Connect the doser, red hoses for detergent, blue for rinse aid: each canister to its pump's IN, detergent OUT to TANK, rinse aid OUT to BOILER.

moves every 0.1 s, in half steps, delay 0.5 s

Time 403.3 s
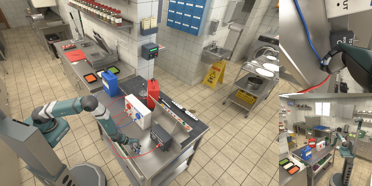C539 R501778411540579453578497562002t513533624i520557626m506544568e429652415

R547442464483494503500t503511497i501491497m500501498
R543458469478486511500m500501499
R537470477475482515500t500512497i502489497
R534474479474480516500t500515496i502487496
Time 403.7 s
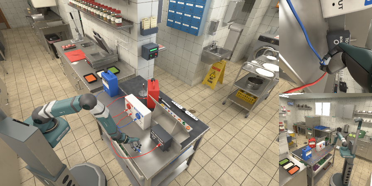C539 R502771410540578453579496561003t514533624i518557626m506544565e427647414

R534478479476480517500t500512496i502488496
R532478478476480517500t499510497i501489496
R531478480478478519500t499512496i502487495
R527480485477478516500t500515495i503485494
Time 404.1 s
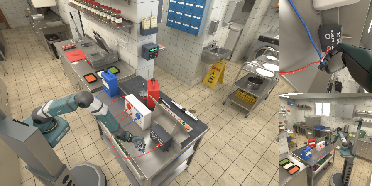C539 R511759403541574447577503564004t518532624i516558626m506545563e425641412

R522484493478476514500t500511497i502490497
R512490503479474510500t500513496i502488496
R504496515478472507500t499511497i501490497
R497502522479470505500i501489496
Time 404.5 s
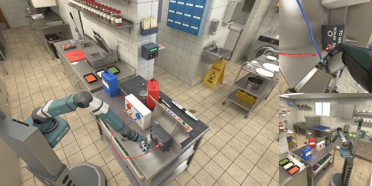C539 R518754398540569440565524572004t517532624i516558626m507545563e424640410

R493506524479470502500
R493506524480470501500t500510497
R494504527480470501500
R494504527481470504500
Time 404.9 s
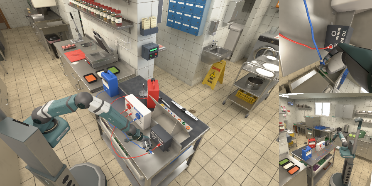C539 R523750396544564437548542577004t517532624i516558626m507545563e425641410

R492504526481470504500
R492506526480470501500
R492506526480470501500
R495506525480470501500
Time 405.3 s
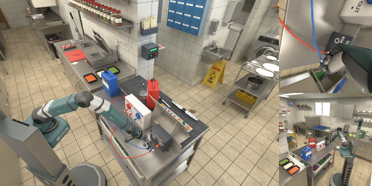C539 R523751401556555439530555578004t516532624i516558626m507545563e425641413

R494508527480470501500
R491516528480470498500
R488524528480470494500t499511497
R487530530481472492500
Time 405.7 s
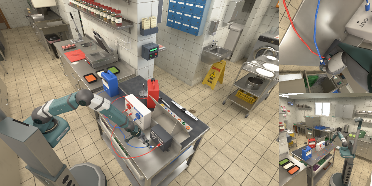C539 R522752406568548445513567574004t516532624i516558626m507545563e425641415

R487534530481472492500
R487534530480472491500
R487534530481472489500
R492532529484476491500
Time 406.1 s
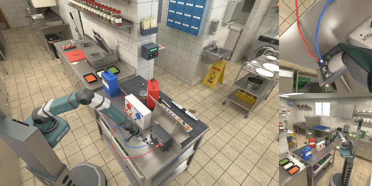C539 R521753412579540455498577564004t516532624i516558626m507545563e425641418

R503528531487480494500
R513524531491486496500
R520516528497492498500
R518508520
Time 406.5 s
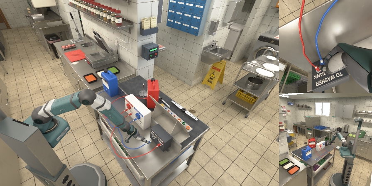C539 R519760419590530467490585551004t515532624i516558626m507545563e426645421

hold
R502500504
hold
hold
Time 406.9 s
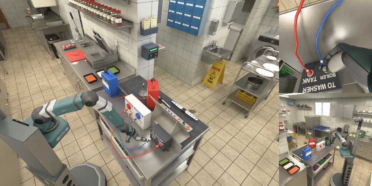C539 R519765426595522478488591541004t515532624i516558626m507545563e428651424

hold
R505498503498498511500
R509496504494496520500
R513494506494494523500t500512496i502488496
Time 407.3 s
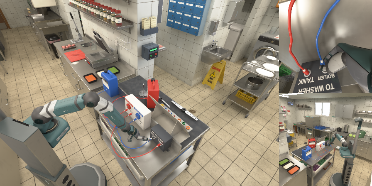C539 R522767428595522479488591541004t515532624i516558626m507545563e429653425

R508496506495496521500t500511497i502489497
R505498503498498513500
Ri502489496
hold
hold
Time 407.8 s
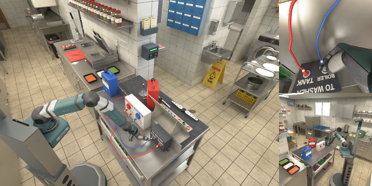C539 R523766429594528480481590539004t515532624i516558626m507545563e429653425

hold
R500500500
R502500504501500503500
R505500506501502506500
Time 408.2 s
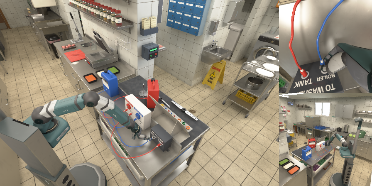C539 R524766429591537481472589536004t514532624i516558626m507545563e429653425

R507500507
R508500506
R507500505
R507500505
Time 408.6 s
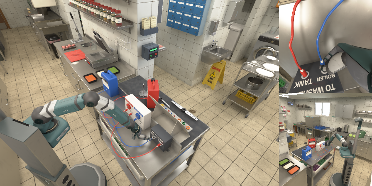C539 R524766429591537481472589536004t514532624i516558626m507545563e429653425

R508500506
R509500508500500500500
R510498510t501512496i502488496
R512498508t500514495i502486495
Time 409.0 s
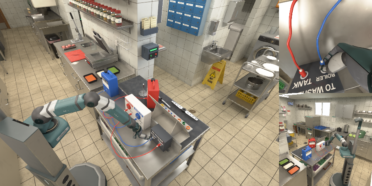C539 R525767431590539481470588537004t514532624i516558626m507545563e429654426

R514498507500500500500t499517494i502484494
R514498507t499518494i503482493
Rt499520493i503480492
Rt500522492i504478491
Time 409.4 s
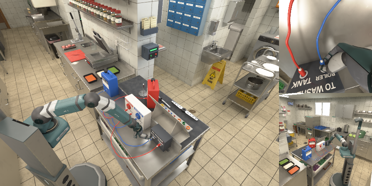C539 R526767431590539481470588538004t515532624i516558626m507545563e430655426

R506498502t499522492
R503498499
hold
hold
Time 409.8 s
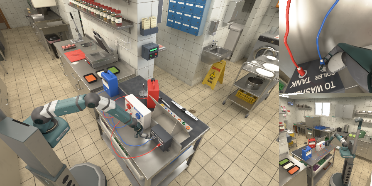C539 R527767432590540481469587538004t516533624i516558626m507545563e430656427

R500500500
hold
hold
hold
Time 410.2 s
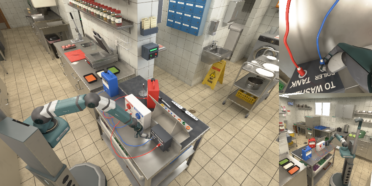C539 R527767432590540481469587538003t516533624i516558626m507545563e430656427

R500500500
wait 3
Rt499521493
Rt500510497i502489496
Rt500499500i500501500
Rt500498500i500502500
Rt500496500i499504500
Rt500494500i499507500m500499503
Ri499507499m500499504
Rt500499500i500504500m500499508
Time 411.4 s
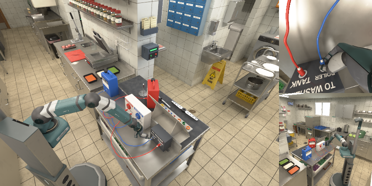C539 R527767432590540481470587538005t516532624i516558626m507545563e430656427

Rm500500505
R498500496498496496500
R494500491494490488500m500500502
R489500488491484482500m500500502
R486500485488484479500
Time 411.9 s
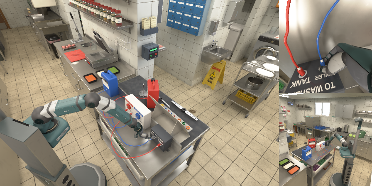C539 R527767432590540481469587538013t515527624i515565626m507544565e430656426

R486502485488484479500m500500502
R486504485488486482500m500500502
R491502489492490487500
R495500494m500500502
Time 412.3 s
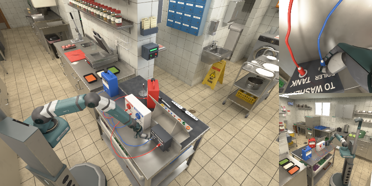C539 R527767432592536483471589535013t516527624i515566626m507544570e430655426

hold
R500500500
R500500500500500500500
R500500500
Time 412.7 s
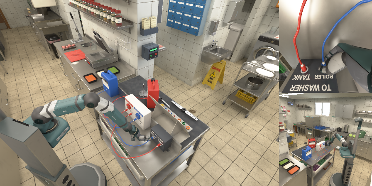C539 R524767429597521491481595524012t516528624i515566626m507544572e429654425

Rt500501500i500497500
Rt499505500i500494500
R497498501i500493500
R494496501i501493500
Rt500504500i501493500
Rt500504500i500498499
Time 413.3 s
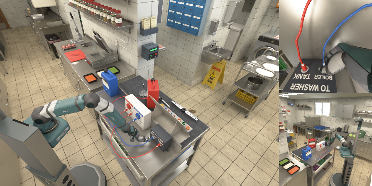C539 R523766428598519493483596522012t516528624i515566626m507544574e429654424

Rt500504500i500500499
Rt500505500
Rt500505500
Rt500505500
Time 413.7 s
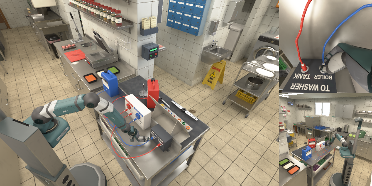C539 R523766428598519493483596522005t515532624i515560626m507544574e429654424

hold
Rt501509497i501490497m500500499
R503500499t502515494i503484494m500500497
R506500502t501512496i502486496
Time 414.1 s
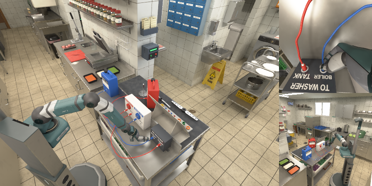C539 R523766428598519493483596522000t515536624i516558625m507544574e429653424

R508498506t501512496i502487496m500500497
R512498508t501513495i502486495m500500497
R516496511501500498500t502517494i503483494m500500497
R520498514t502519492i504481492m500500497
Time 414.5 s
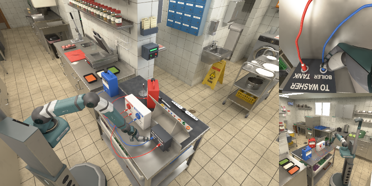C539 R523766428598519493483596522000t515540625i516559625m507544574e429653424

R521498515502500501500t502522491i504479491m500500497
R523496516t501524489i502477489m500500497
R525496517t500525488i501475488m500500497
R528494519m500500497
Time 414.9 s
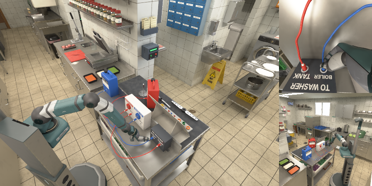C539 R523766429598519493483596522000t515540624i516557625m507544570e429654424

Rm500500497
Rm500501498
hold
hold
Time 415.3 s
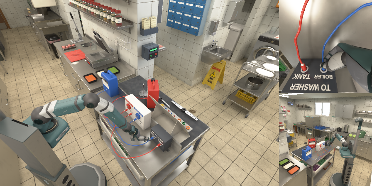C539 R524766429597521492482595524000t516540624i516557625m507544567e430655425

R513496509
R505498503498498496500
R498498499
R493500493
R492500494499500497500
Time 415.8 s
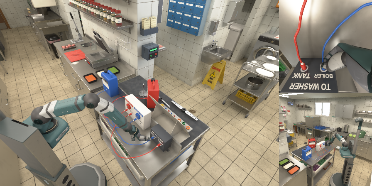C539 R525766430597521492482595524000t516540624i517556625m507545563e430655425

hold
R495500497500500500500
hold
hold
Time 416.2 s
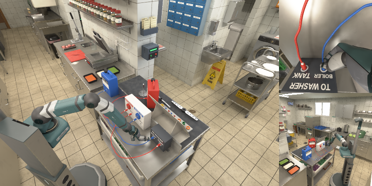C539 R525766429598520493483596523000t516540624i516556625m507545563e429654425

hold
R498498499 B500500500
hold
hold
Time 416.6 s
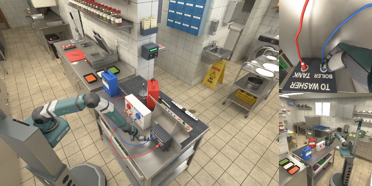C539 R524766429598518493484596522000t516540624i516557625m507545563e429654425

hold
R500500500
hold
hold
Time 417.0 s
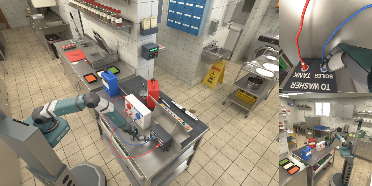C539 R525766429598519493483596522000t516540624i516557625m507545563e429654424

hold
R498498499t503525489i505476489
Rt502514494i503485494m500500502
Rt500497499i500501499m500499504
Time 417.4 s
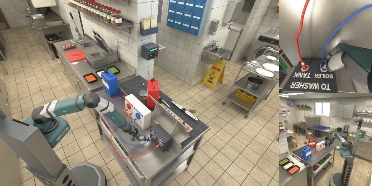C539 R525766429598519493483596522000t516540624i516556625m507545563e429654424

Rt499486500i499512500m499499509
Rt500484500i499513500m499499505
Rt500486501i499513500
Rt500494500i499505500m500500502
Ri500501500
R496500502
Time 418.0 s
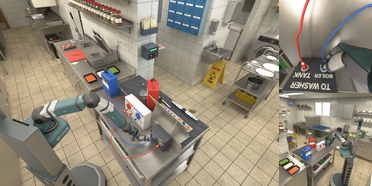C539 R525766429598519493483596522000t516538624i516558625m507544566e429654424

R483494508500498500500i500498500m500500502
R468482515500496500500m500500502
R461462514m500500502
R460446512500496500500
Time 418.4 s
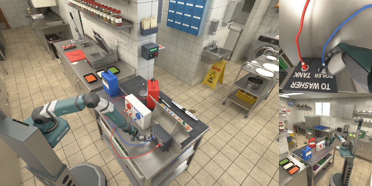C539 R524766429598519493483596522018t515524624i515571625m506544571e429654424

R463438508
R469442506
R482464502
R494488501
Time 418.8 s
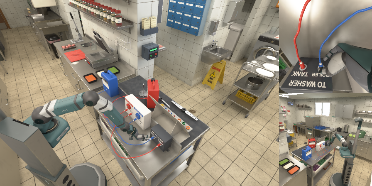C539 R520763431598519494483596522017t515524624i515569625m506543573e428651425

hold
hold
R478488514512508501500
R456476528522518503500
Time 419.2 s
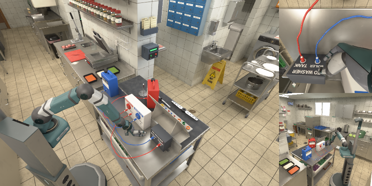C539 R513751433598519496483596522017t515524624i515569625m506543574e423638426

R442470538529522503500
R441470540531524504500
R442474542533524505500
R442478545532522507500
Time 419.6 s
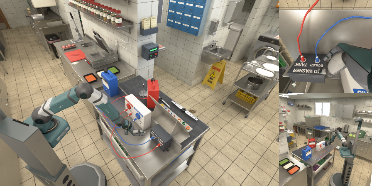C539 R512751433598519495483596523017t515524624i515569625m506543574e422637426

R443486548532522507500
R444492549533522508500
R446496550533522508500
R447496553532520510500
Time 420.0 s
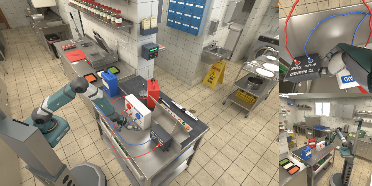C539 R501745440596524484486588545017t515524624i515569625m506543574e416629429

R445498552531520512500
R445498552534520511500
R445500552533522513500
R445500552533520513500
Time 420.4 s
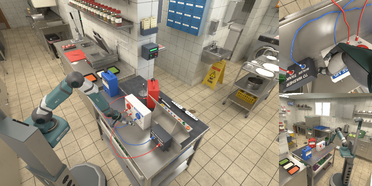C539 R489743449591533476491574567017t515524624i515569625m506543574e410622434

R445498552533520513500
R445498552531520514500
R446498550530520516500
R445498552530520516500
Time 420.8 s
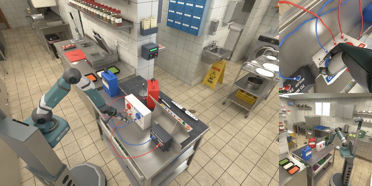C539 R477743460584546472497556583017t515524624i515569625m506543574e405619438

R445500552532520517500
R446498550531520519500
R446500550530520520500
R448502551528518519500
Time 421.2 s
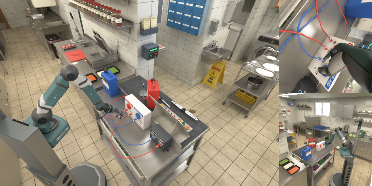C539 R466743470575560472506535593017t515524624i515569625m506543574e400616443

R449504553528518519500
R449504553530520520500
R451504551529520522500
R451504551529518522500
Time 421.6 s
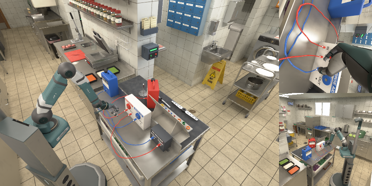C539 R454743480562575477517516597017t515524624i515569625m506543574e395614446

R452506552527518524500
R451506554527518524500
R451506554526518525500
R451506551526518525500
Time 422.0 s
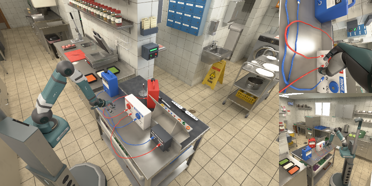C539 R444744491548587487529498596017t515524624i515569625m506543574e392614451

R452506549526518525500
R452508549525518527500
R451508551524518529500
R451508551522518527500
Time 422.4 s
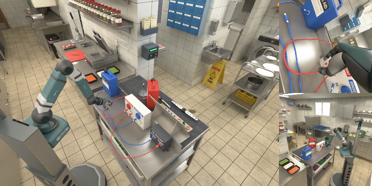C539 R433746502532595499543486589017t515524624i515569625m506543574e389615455

R453508550522518527500
R453512550522518527500
R457520553521518529500
R457526555520518531500
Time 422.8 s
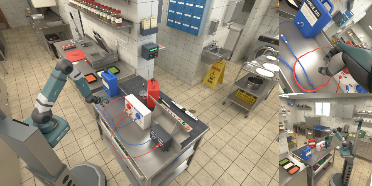C539 R423748513515598513558481579017t515524624i515569625m506543574e386617461

R463532557520518531500
R467538555520518528500
R473540550516516526500
R477538545513514523500
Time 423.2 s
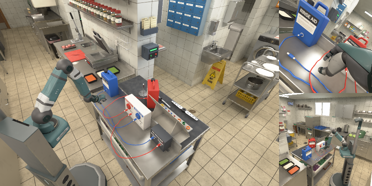C539 R413750524498596528572482567017t515524624i515569625m506543574e383620466

R481532538511512520500
R484526530509510516500
R490514518506506509500
hold
